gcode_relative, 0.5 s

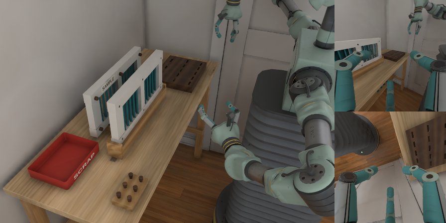R 393 -270 269, 0 0 -100, 64 -77 0, 62, tips 0 -39 147, 33 19 146, -34 20 147. L 321 235 197, 56 -83 6, -73 -46 50, 97, tips 0 57 146, 49 -28 147, -49 -28 147. Base. Camera 181 1078 847, 28 -74 -61, -93 -37 2

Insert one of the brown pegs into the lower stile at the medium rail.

T1 G91 G1 X0.0 Y0.0 Z0.0 A0.0 B0.0 C0.0 S62.1
T2 G91 G1 X56.9 Y51.6 Z-34.8 A-5.1 B14.4 C22.3 S69.3
T2 M100 (thumb) 0.0 -10.1 0.0
T2 M100 (index) -13.0 7.1 -1.0
T2 M100 (middle) 13.0 7.1 -1.0
